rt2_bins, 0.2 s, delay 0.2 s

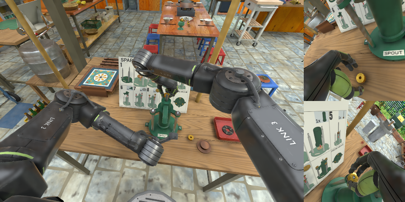R 555 4 194, -1 0 -100, 31 -95 0, 16, tips 15 31 124, 25 60 125, 1 63 125, -10 42 56, -22 42 51. L 347 84 43, 2 -1 -100, -81 -59 -1, 46, tips 15 -16 125, 24 -77 126, 6 -77 126, -10 -40 66, -22 -39 59. Base. Camera 103 12 633, 67 9 -74, 14 -99 0

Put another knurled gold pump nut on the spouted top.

0 128 128 128 128 128 128 251 127 128 128 128 128 128 128 128 128 128 128 128 128 128 128 128 129 120 128 128 128 171 128 126 128 128 131 128 128 131 128 128 128 128 128 128 128 128 128 128
